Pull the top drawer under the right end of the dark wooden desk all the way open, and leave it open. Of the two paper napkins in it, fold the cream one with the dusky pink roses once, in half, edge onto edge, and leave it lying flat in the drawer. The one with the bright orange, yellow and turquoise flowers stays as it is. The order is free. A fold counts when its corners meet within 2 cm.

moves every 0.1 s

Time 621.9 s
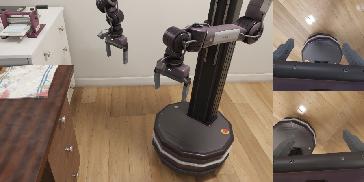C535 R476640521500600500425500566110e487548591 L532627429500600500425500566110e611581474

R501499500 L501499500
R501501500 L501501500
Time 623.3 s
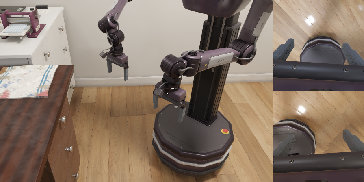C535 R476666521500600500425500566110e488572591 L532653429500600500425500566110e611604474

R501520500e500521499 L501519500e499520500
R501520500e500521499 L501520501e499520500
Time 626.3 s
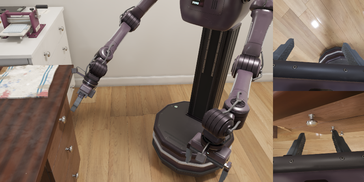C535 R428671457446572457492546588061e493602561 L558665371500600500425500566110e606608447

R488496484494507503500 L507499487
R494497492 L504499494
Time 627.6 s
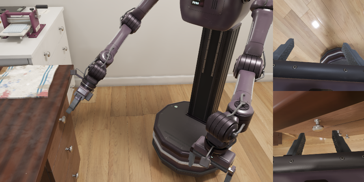C535 R426670453442569457495549587061e494603556 L559665369500600500425500566110e607607444

R492511493
R488517489
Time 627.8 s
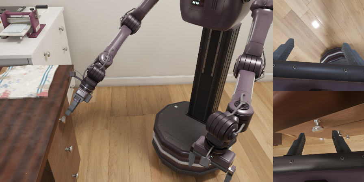C535 R424673452442570457495549587061e494603552 L559665369500600500425500566110e607607444

R485519487
R487517488
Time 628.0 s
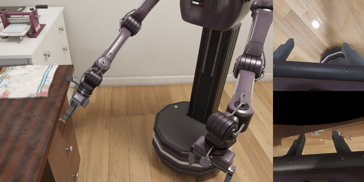C535 R420678449442570457495549587061e494602544 L559665369500600500425500566110e606607444

R490513491
R496506496
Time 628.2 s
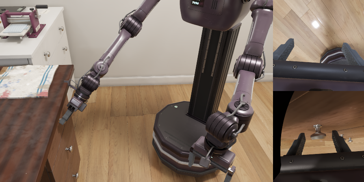C535 R418681446442569457495549587061e495601537 L559665369500600500425500566110e607607444

R500500500
hold
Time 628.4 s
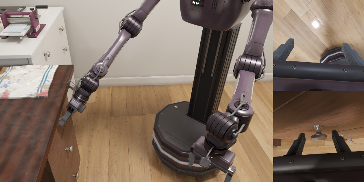C535 R417681446442569457494549587061e495600536 L559665369500600500425500566110e607607444

R500499502500500500460
R501499501500500500460
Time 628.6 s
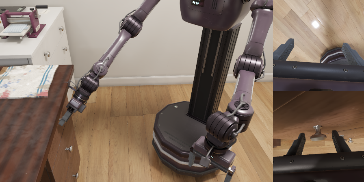C535 R417681446442569457494549587061e495600536 L559665369500600500425500566110e607607444

R501499501500500500460
hold
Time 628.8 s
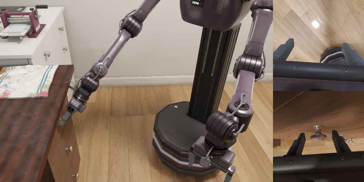C535 R417681446442569457494549587061e495600536 L559665369500600500425500566110e606607444

hold
R501498501499500500460
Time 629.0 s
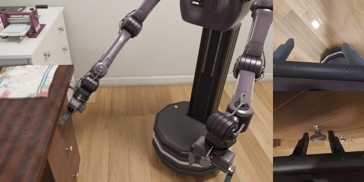C535 R417681446442569457494549587037e495600536 L559665369500600500425500566110e606607444

R501498501499500500463
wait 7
R501497502
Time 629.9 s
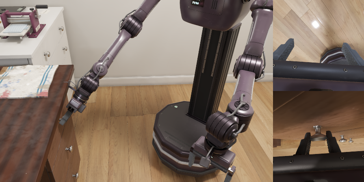C535 R417681446443569456494550587034e495600536 L559665369500600500425500566110e607607444

hold
hold
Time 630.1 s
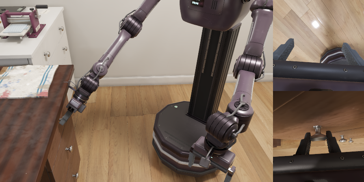C535 R417681446443569456494550587034e495601536 L559665368500600500425500566110e607607444

hold
hold
R509497503
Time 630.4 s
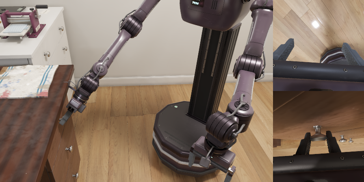C535 R417681446443569456494550587034e495601536 L559665369500600500425500566110e607607444

R518497503
R530497504500500500500
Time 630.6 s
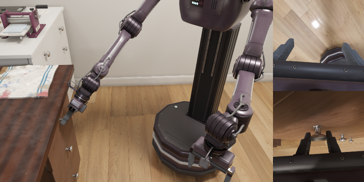C535 R419681446442569457494550587034e496602539 L559665368501600500425500566110e606607444

R543497504e507512523
R550497505e508511523
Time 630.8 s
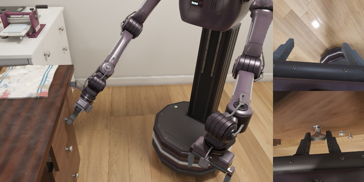C535 R428681447442569457495550587034e497605546 L559665368500600500425500566110e606607445

R548497504e509510518
R548498504e510509516
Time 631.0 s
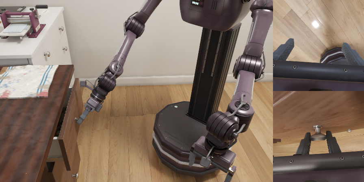C535 R439681448442569457495550587034e499607551 L560665369500600500425500566110e607607445

R550498504e510508513
R551498504 L501498501
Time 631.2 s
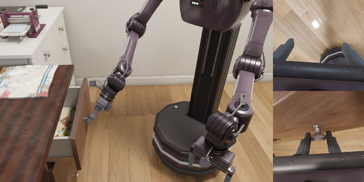C535 R450681448442569457495550587034e501609554 L559665369500600500425500566110e606607445

R551498504
R551498504
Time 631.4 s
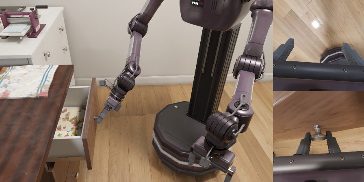C535 R460681449442569457494550587034e504611557 L559665368500600500425500566110e607607445

R552498504
R552498504e508504499
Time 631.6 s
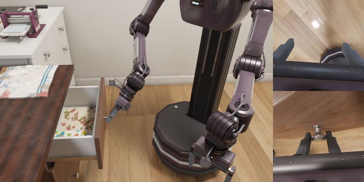C535 R471681450442569457494550587034e506612558 L559665368500600500425500566110e607607445

R552499504e507504496
R551499504e509505493
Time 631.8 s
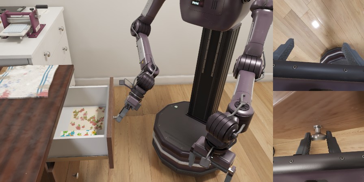C535 R482681451442569456494550586034e507612557 L560665368500600500425500566110e607607445

R551499504e511505490
R551499504e513505488
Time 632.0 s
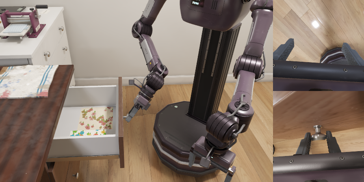C535 R493681451442569456494550586034e509613556 L560665368500600500425500566110e607607445

R551499504e514506485
R552499504
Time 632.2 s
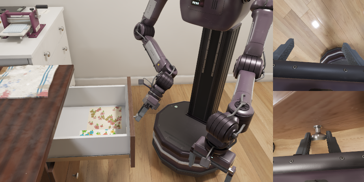C535 R504681452442569456494550586034e512615552 L560665368500600500425500566110e607607444

R552499504 L500498502
R552499504
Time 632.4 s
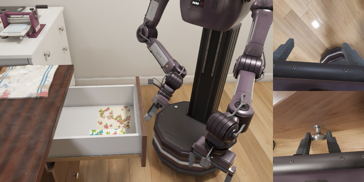C535 R515681453442569456494550586034e516616549 L560665368500600500425500566110e606607445

R551499504
R547499504e525503482 L500499501
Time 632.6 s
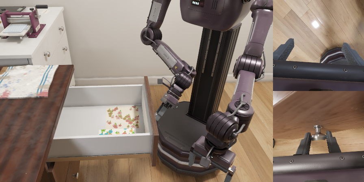C535 R526681454442569456494550586034e522617545 L560665369500600500425500566110e606607445

R541499503e523502484
R532499503e520502488
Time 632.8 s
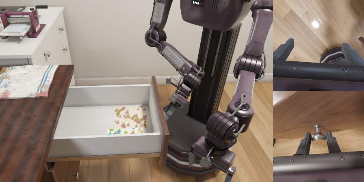C535 R535681454442569456494550586034e527618541 L560665368500600500425500566110e606607444

R525499502
R519499502
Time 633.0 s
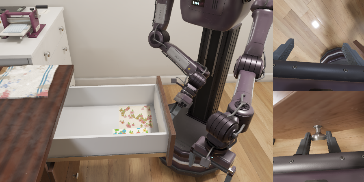C535 R540681454442569456494550586034e531618539 L560665369500600500425500566110e606607444

R517499502
R516499502
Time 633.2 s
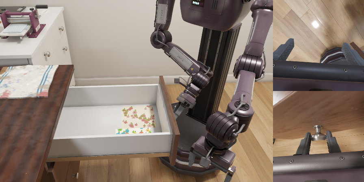C535 R544681455442569456494550586034e534618539 L559665369500600500425500566110e606607444

R515499502
R510499501
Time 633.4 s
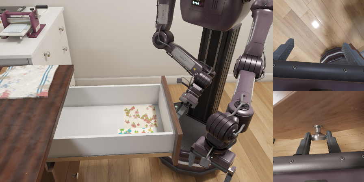C535 R546681455442569456494550586034e536618538 L559665369500600500425500566110e606607444

hold
hold
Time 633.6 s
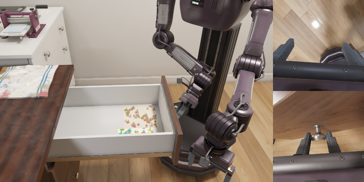C535 R546681455442569457494550586034e536618538 L559665369500600500425500566110e606607444

hold
R508499501500500499521 L501499501
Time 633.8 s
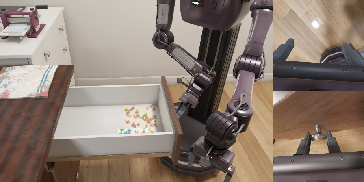C535 R546681455442569457494550586034e536618538 L559665369500600500425500566110e606607444

hold
hold
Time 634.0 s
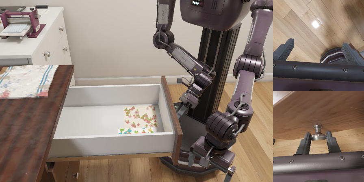C535 R546681455441568457495550586034e537618538 L559665369500600500425500566110e606607444

L501498501
hold
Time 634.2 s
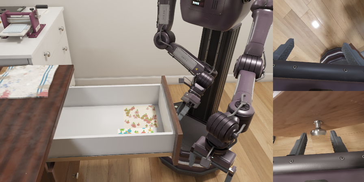C535 R548681455442569456494550586055e538618537 L560665368500600500425500566110e607607444

R498500501
R499500501e492497494 L499499501
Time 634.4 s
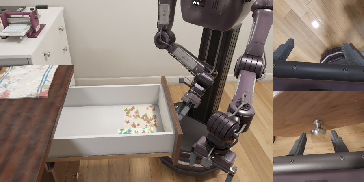C535 R548681455442569457495550586055e538618538 L560665368500600500425500566110e607607444

R499500501e483493485 L499499502
R499499500500499500500e478491480 L501499501
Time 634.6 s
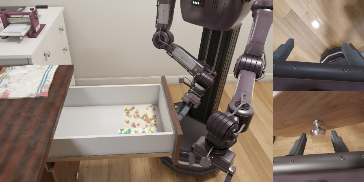C535 R548681455442569457495550586055e534617534 L559665369500600500425500566110e606606444

R500499500e478489479
Re480488480 L501499501
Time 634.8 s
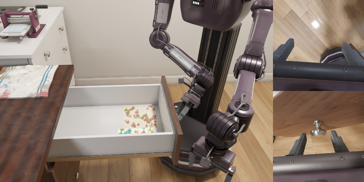C535 R548681455442569456494550586055e529614530 L560665368500600500425500566110e606607444

Re481488483
Re481489487
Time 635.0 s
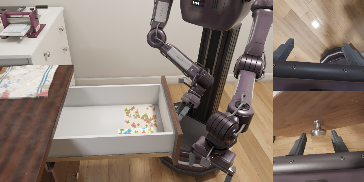C535 R548681455442569456494550586055e525612525 L560665368500600500425500566110e606607444

Re482490490
Re484491494
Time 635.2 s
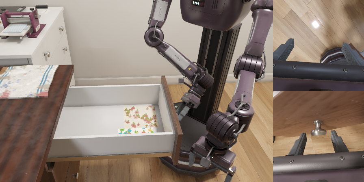C535 R548681455442569456494550586055e522609523 L560665369500600500425500566110e606607444

Re485492497
R500499501e486494498
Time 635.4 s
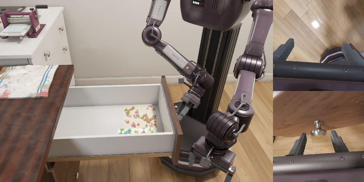C535 R548681455442569456494550587055e518607521 L560665369500600500425500566110e606607444

Re487495499
Re489495500
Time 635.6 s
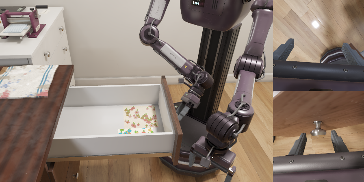C535 R548681455442569456494550587055e516606521 L560665369500600500425500566110e606607444

Re490495501
R505496504
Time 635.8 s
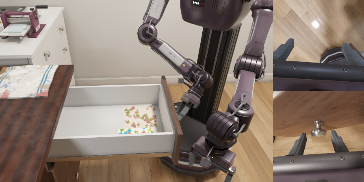C535 R548681455442569456494550586055e513604520 L560665369500600500425500566110e606607444

R511490508
R514477507500504497500
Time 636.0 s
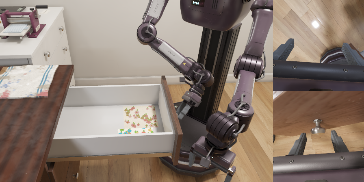C535 R550679456442569456494550586055e513603519 L560665369500600500425500566110e606607444

R510463504500509494500
R503455500500512492500e487494500
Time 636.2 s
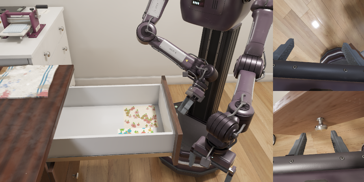C535 R553671457443572460502550587055e512602517 L560665369500600500425500566110e607607444

R497453498499514491500e487496504
R490455498499516490500
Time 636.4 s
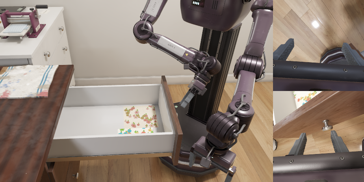C535 R552661456444575465514550586055e509601518 L560665369500600500425500566110e606607444

R484460499499516490470
R475469502500516490500
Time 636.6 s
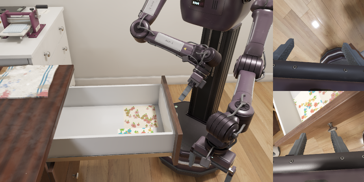C535 R549652456447580472528548583055e506600520 L560665369500600500425500566110e606607444

R466478505500515490500
R458487508499515491500
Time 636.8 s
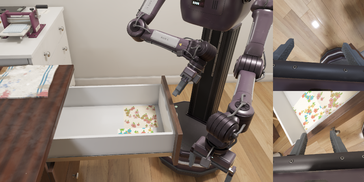C535 R542647457451584478542545579044e502601525 L560665368500600500425500566110e606607444

R451495509499515491500
R451501510500515491500
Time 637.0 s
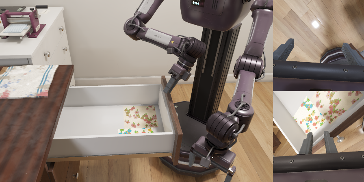C535 R531645458455587483554542573025e499602532 L560665369500600500425500566110e606607444

R453506511499515491500
R459510511499515491500
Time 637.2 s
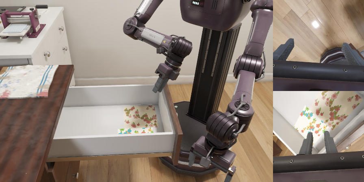C535 R521647460460591488565538566025e499605540 L560665369500600500425500566110e606607444

R465514511499515491500
R470518510500516490500
